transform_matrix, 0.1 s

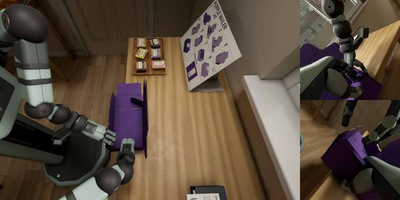R 508 -135 793, 1 2 -100, 6 100 2, 7, tips 14 27 104, 18 45 103, 4 49 103, -10 52 102. L 436 -115 876, 30 -13 -95, -87 37 -32, 40, tips 13 -13 105, 18 -66 105, 4 -65 105, -10 -66 102. Base. Camera 599 -265 1476, 3 48 -88, 100 -7 0
right matrix: -0.998 0.057 0.007 0.508 0.057 0.998 0.023 -0.135 -0.006 0.023 -1.000 0.793; gripper: 0.007; thumb: 0.014 0.027 0.104; index: 0.018 0.045 0.103; middle: 0.004 0.049 0.103; ring: -0.010 0.052 0.102
left matrix: -0.394 -0.869 0.298 0.436 -0.919 0.373 -0.129 -0.115 0.001 -0.324 -0.946 0.876; gripper: 0.040; thumb: 0.013 -0.013 0.105; index: 0.018 -0.066 0.105; middle: 0.004 -0.065 0.105; ring: -0.010 -0.066 0.102
base: 0.000 0.000 0.000

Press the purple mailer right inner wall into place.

right matrix: -0.998 0.061 0.001 0.507 0.061 0.998 0.007 -0.139 0.000 0.007 -1.000 0.776; gripper: 0.001; thumb: 0.013 0.035 0.102; index: 0.018 0.046 0.104; middle: 0.004 0.051 0.105; ring: -0.010 0.053 0.102
left matrix: -0.353 -0.882 0.311 0.433 -0.935 0.327 -0.136 -0.127 0.018 -0.339 -0.941 0.872; thumb: 0.013 -0.012 0.105; index: 0.018 -0.065 0.105; ring: -0.010 -0.065 0.102
